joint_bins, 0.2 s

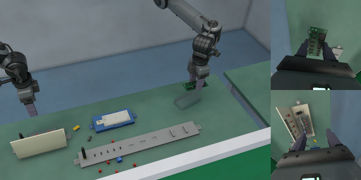R joints -45 49 12 121 -69 -45 1, 167 -393 159, 0 0 -100, -100 -1 0, 68. L joints -29 0 20 114 -70 -79 -38, 213 292 112, 0 0 -100, 100 0 0, 49. Torso joints 652. Base. Camera 994 -239 969, -68 22 -70, 32 95 -1

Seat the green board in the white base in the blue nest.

129 127 127 128 128 127 128 185 128 128 129 128 128 128 128 123 128 127 92 128
